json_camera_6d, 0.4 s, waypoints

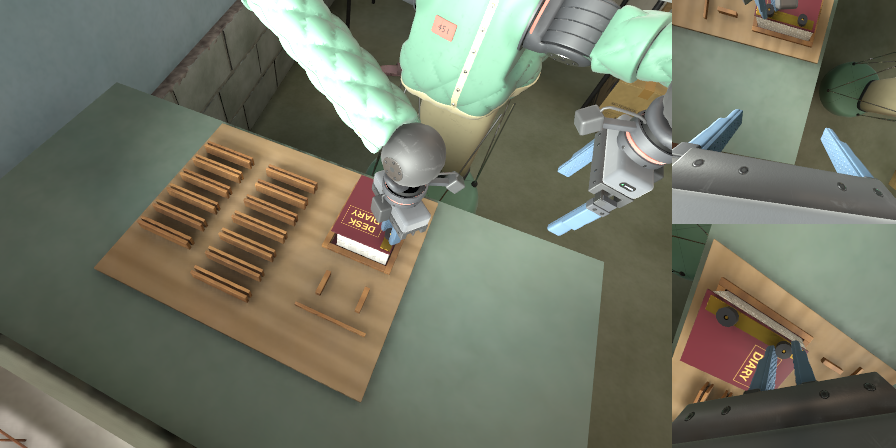R 103 14 706, -2 53 85, 38 79 -48, 22. L 344 -42 574, -24 43 87, 41 -77 49, 110. Base. Camera 1530, 2 -53 -85
{"right": {"position": [0.103, 0.014, 0.706], "rotation": [0.925, -0.311, 0.218, 0.380, 0.790, -0.482], "gripper": 0.022}, "left": {"position": [0.344, -0.042, 0.574], "rotation": [-0.877, -0.480, -0.012, 0.413, -0.767, 0.492], "gripper": 0.110}, "base": [0.000, 0.000, 0.000]}

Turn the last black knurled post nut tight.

{"right": {"position": [0.103, 0.014, 0.705], "rotation": [1.000, 0.008, 0.022, 0.005, 0.849, -0.528], "gripper": 0.000}, "left": {"position": [0.345, -0.042, 0.573], "rotation": [-0.877, -0.480, -0.013, 0.413, -0.767, 0.492], "gripper": 0.110}, "base": [0.000, 0.000, 0.000]}
